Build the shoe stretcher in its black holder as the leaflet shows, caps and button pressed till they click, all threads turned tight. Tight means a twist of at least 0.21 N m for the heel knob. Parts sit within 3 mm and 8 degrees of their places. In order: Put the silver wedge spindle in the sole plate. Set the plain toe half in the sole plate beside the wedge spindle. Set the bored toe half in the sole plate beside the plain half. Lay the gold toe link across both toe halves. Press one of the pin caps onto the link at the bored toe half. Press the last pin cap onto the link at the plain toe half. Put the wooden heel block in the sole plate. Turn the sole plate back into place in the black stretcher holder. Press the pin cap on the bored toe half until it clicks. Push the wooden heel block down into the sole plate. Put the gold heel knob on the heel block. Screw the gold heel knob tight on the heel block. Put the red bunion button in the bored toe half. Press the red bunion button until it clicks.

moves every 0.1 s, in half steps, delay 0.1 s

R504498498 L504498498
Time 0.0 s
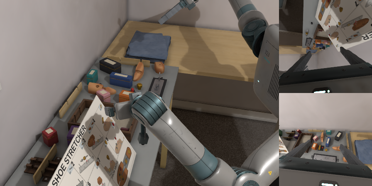C533 R531632611426567497518524596128e630610678 L494654468477556579404502471128e574669397

B500500505
B500500518
B500500535
B499500551
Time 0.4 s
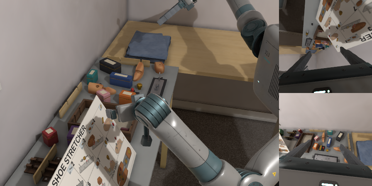C533 R526632605426567493513524596128e622610676 L497654461473556578406502466128e580669393

B499501562
L503498497 B499501568
B500501569
B499500565
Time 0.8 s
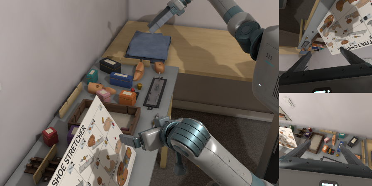C533 R515632581428567481497524597128e601610669 L509654434461556573413502451128e599669382

B499500556
B499500541
B500500524
R502498502
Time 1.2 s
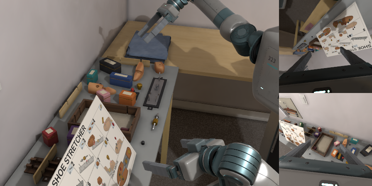C533 R507632558432567471483523596128e577610657 L523654412450556566421502439128e622669374

hold
hold
hold
hold
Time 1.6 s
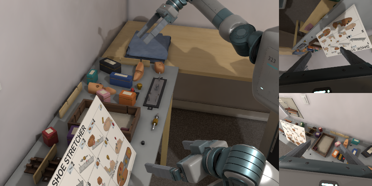C533 R507632558432567471482524596128e575610656 L523654412450556566421502438128e624669373

R499520486504498500483
R492542476508496497461
R490550473512492495500
R492540478512492495500
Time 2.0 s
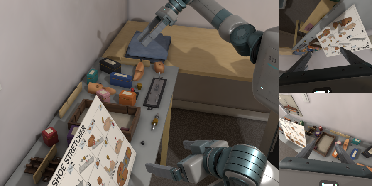C533 R506637555433569472481521596089e572612655 L524654411450556566421502438128e624669373

R497530486514492495500e448530478
R501526488514492495500e465504480
R501526490514492495500e483474483
R501526488514492495500e497448488
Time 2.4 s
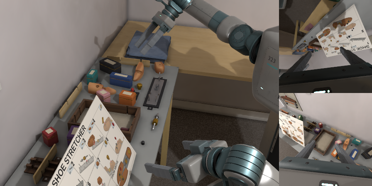C533 R504643553437573474477514596089e562617651 L523654412450556566421502438128e624669373

R501528486516488495481e511416485
R501540480525482490500e510370467
R502556474533474486471e504338442
R504568468541466479500e480342415
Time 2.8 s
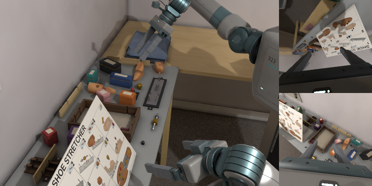C533 R504649550442579479470504595055e563604648 L523654412450556566421502438128e624669373

R505576464542462477483e459368397
R509580463542458473500e440402388
R516582465542456471500e432426385
R522580466540454469500
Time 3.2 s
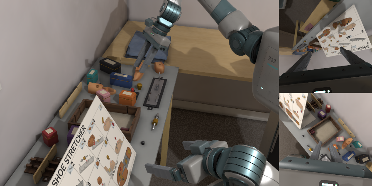C533 R505662544458590489449486585034e558579632 L523654411450556566421502438128e624669373

R528578468538454469500
R536574469534454468500
R544574471532454466500
R550570474530452464500
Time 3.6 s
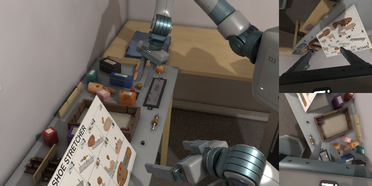C533 R509676538477597502425481563034e546571612 L523654411450556566421502438128e624669373

R552570476528452464500e429528409
R555570478524456464500e427554425
R555572478520460467500
R549568481512470473500
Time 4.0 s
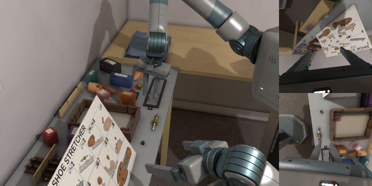C533 R519691533498599517406493534034e531577593 L523654411450556566421502438128e624669373

R541564483507480481500
R527552488
R518540493502496496500
R508524497
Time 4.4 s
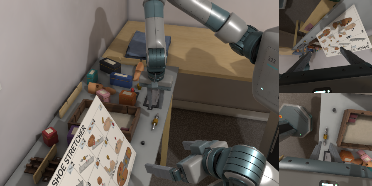C533 R524700531505598520403500526034e526581585 L523654411450556566421502438128e624669373

hold
hold
R502498500
hold
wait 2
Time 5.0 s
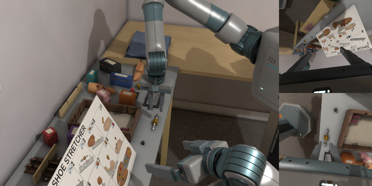C533 R524702531505598521403500525034e525583583 L523654411450556566421502438128e624669373

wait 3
R502496502
hold
hold
R504498500
hold
R502500500
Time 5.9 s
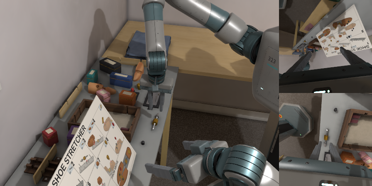C533 R525702531505598521403500525034e525582583 L523654411450556566421502438128e624669373

R502520502498494500500
R500544502498486500500
R500568504500482500500
R500580502500482500500
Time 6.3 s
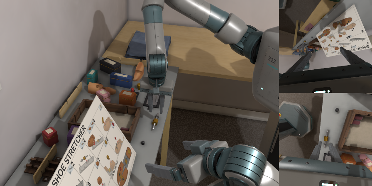C533 R524708531504598520402500519034e523586581 L523654411450556566421502438128e624669373

R500576502500488500500
R502562502e476546478
R502538502
R502518502
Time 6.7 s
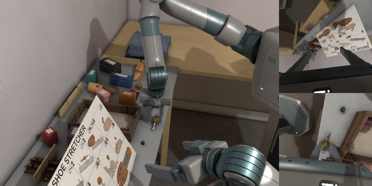C533 R524719531503598521401501514034e519592577 L523654411450556566421502438128e624669373

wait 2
R502498500
hold
R502502500
R502506500
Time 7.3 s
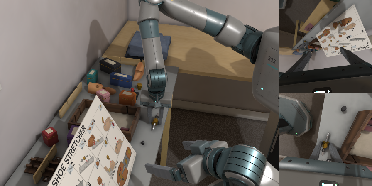C533 R524721531503598521401500514034e518594577 L523654411450556566421502438128e624669373

R502508500
R502510500
R502510500
R502510500
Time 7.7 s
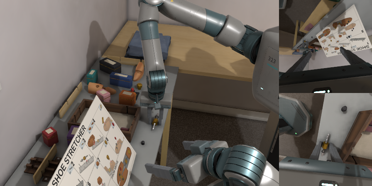C533 R524723531503598521401500514034e518595576 L523654411450556566421502438128e624669373

R502510500
R502498500
hold
hold
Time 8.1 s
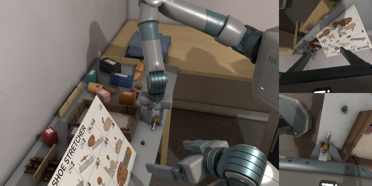C533 R524723531503598521401500514034e518595576 L524654411450556566421502438128e624669373

hold
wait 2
R502496502
hold
hold
